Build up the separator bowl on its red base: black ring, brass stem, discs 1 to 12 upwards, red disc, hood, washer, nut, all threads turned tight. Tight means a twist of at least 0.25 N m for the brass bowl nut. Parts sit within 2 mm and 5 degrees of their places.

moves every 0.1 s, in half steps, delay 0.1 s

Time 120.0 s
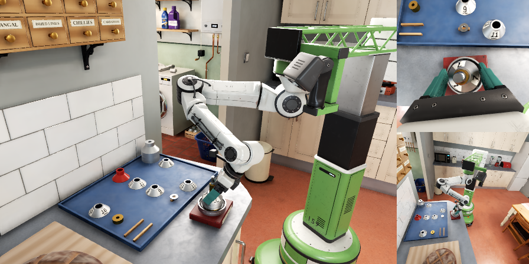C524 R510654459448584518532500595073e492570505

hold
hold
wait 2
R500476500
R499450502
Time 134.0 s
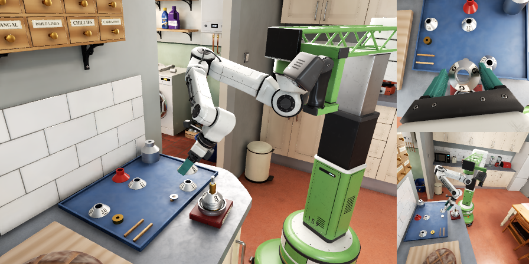C524 R490631470448584516530500595073e503547535

R592486451e467508406
R579518457501502498500e469510395
R560544469e473528408
R532554482
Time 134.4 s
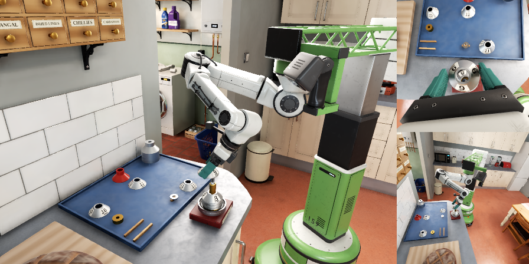C524 R508631461448584517532500595073e497549517

R510550495
R501530498
R501510498
hold
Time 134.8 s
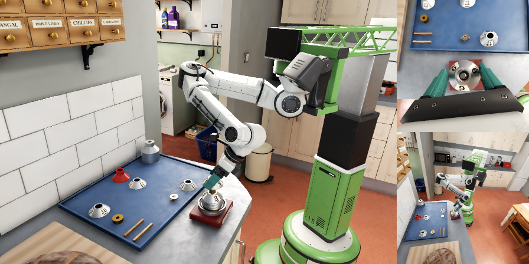C524 R510639459448584517532500595073e493557508

hold
R502510501
R502522501
R500536500
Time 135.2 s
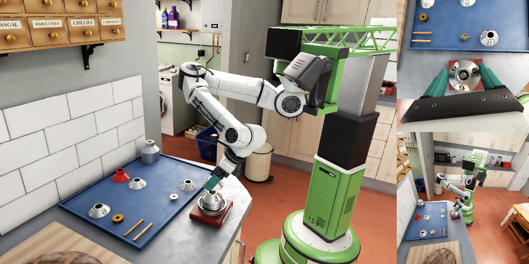C524 R511641459449584517532500595073e493558508

R500544500
R500540500
R500532500
R500524500
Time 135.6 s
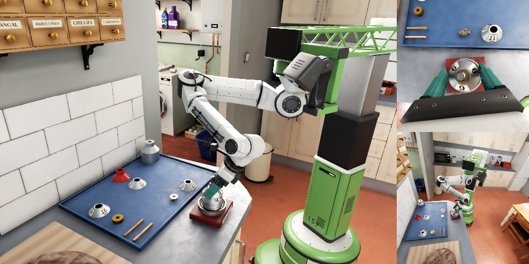C524 R511649459448584517532500595073e492564506

R500516500500500500511
hold
R502502501
hold
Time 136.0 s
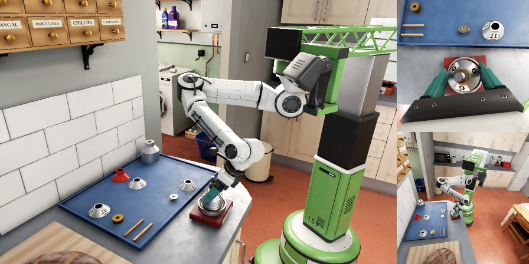C524 R511652459449584517532500595073e492567505

hold
hold
hold
hold
R500478500
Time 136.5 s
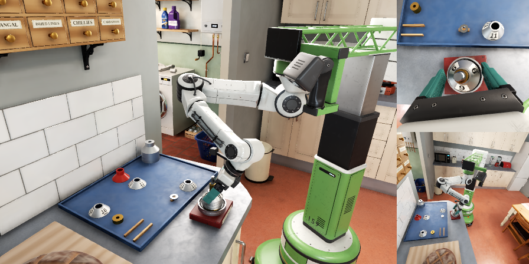C524 R511652459449584517532500595084e492568505

R493454500
R467444500500496500500
R437450498500490500500
R411474499500486500500e520450562
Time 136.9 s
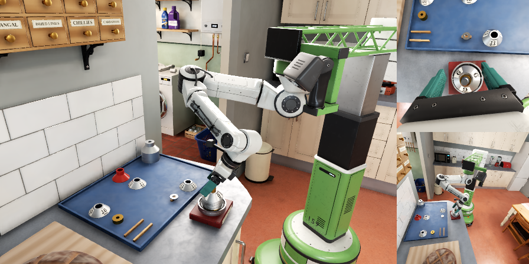C524 R506643459448584516530500595084e493561509

R398500497500484500500e517472556
R392516499499482502500e514490549
R391518498499482502500
R391518498500482500500
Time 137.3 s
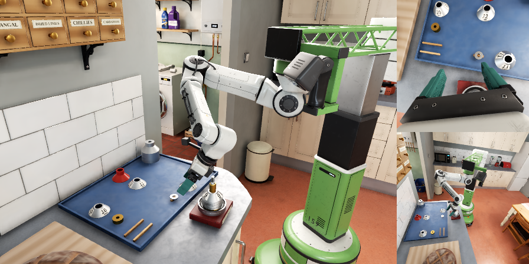C524 R484644459446584510518500598084e496554521

R391518498500482500500
R391518498499482502500
R392518496499482502500
R393518497498484499500
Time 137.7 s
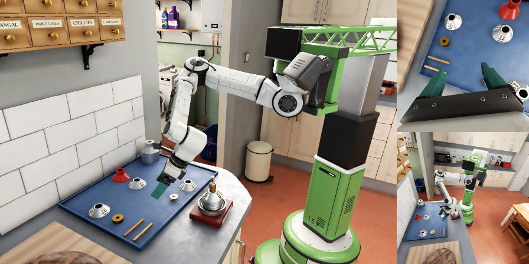C524 R461647458445584503505500600084e498556527

R392516499498484499500e496524500
R391518498499482502500e494524494
R392518496499482502500
R394520495500482500500
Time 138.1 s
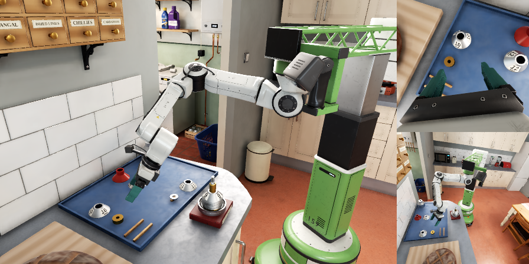C524 R437651458446584496493500600084e497561528

R394520495500482500500
R394520495499482502500
R399520496497484501500
R429528496498488499500
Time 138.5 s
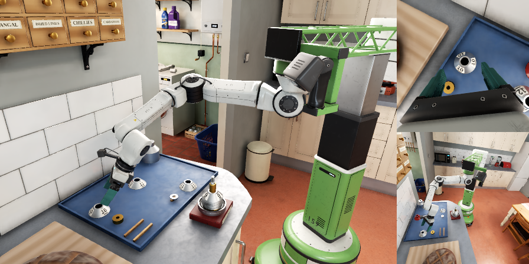C524 R414655457447584490480500598084e494571523

R462534497500494500500
R486524496
hold
hold
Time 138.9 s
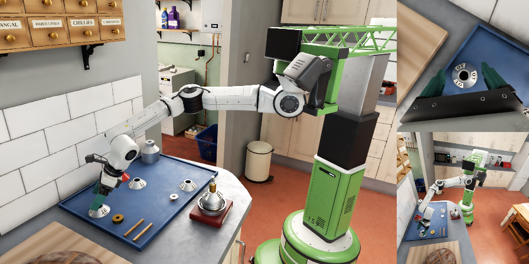C524 R406660457447584487477500597084e493581518

hold
R501516498
R501530498
R501538498
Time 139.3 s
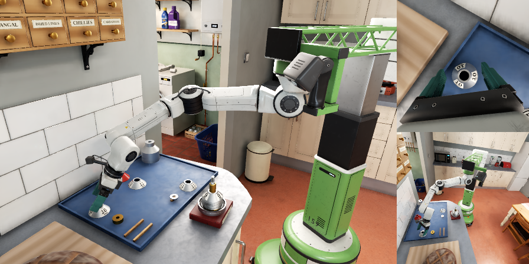C524 R406662457447584487476500597084e493582517

R500534500
R502528501
R502522501
hold
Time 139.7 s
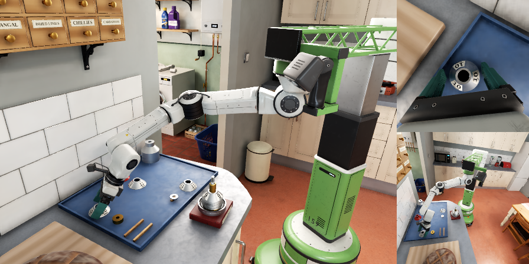C524 R406669457447584487477500597084e493586516

R501504498
R501504498500498500500
R501504498500498500484
hold
hold
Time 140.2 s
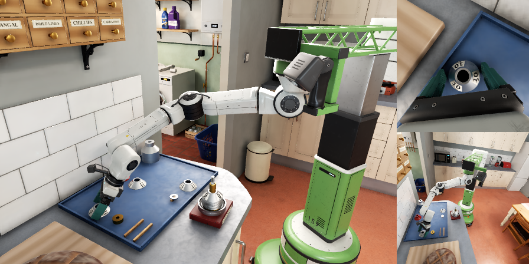C524 R406670457447584487476500597084e493587515

hold
hold
R502504501
R502492501
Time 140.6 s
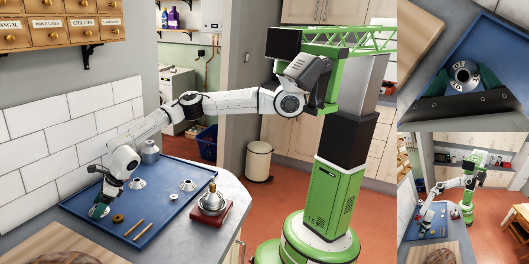C524 R406670457447584487476500597073e493587515

R502470501
R514444500500504500500
R541428502500508500500
R569432503500510500500
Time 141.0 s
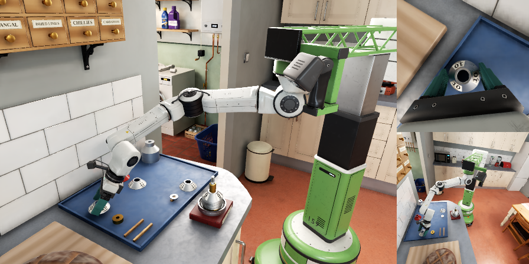C524 R408664457447584487477500597073e493583518

R591446502500514500500
R602456503501516498500
R605460502501516498500
R607460503501518498500
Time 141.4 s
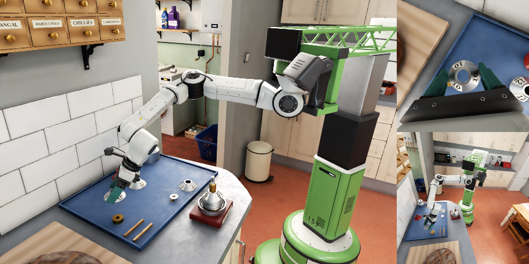C524 R425652457445583492486500599073e496566525

R605462502500518500500
R605460502500516500500
R605460502501516498500e512452503
R605460502499518497500e511452493
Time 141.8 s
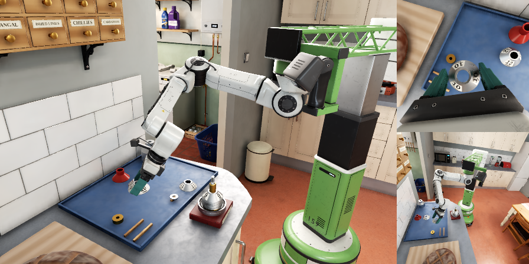C524 R447643458445583499498500600073e499555529

R605462502501518498500e509460494
R607462503501516498500e504490500
R608460501500516500500e500498496
R607464503500518500500e498492485
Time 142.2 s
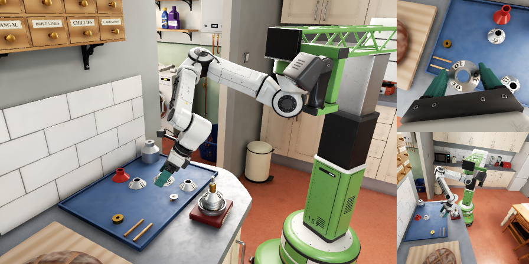C524 R470635458446584505510500599073e501547528

R608468501501518498500e489508479
R610476501501518498500e482518468
R610486501500518500500
R600506502500516500500e482506427
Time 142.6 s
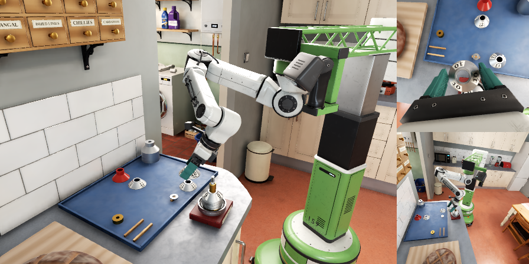C524 R493628459447584512523500597073e499548524

R580534500501512498500e481518422
R554550501501508498500e480534438
R526554500
R507542500
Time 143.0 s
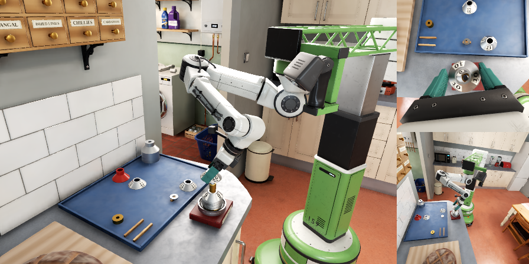C524 R509634459448584517531500595073e495552510

R500520500
hold
hold
R500508500
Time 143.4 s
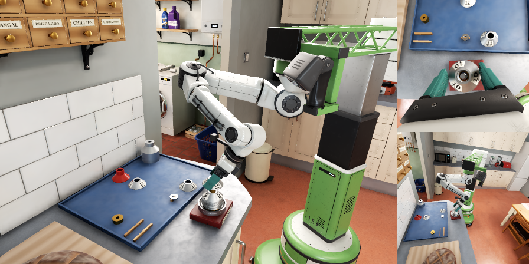C524 R510639459448584517532500595073e493557508

R500520500
R501532498
R503540499
R502538501
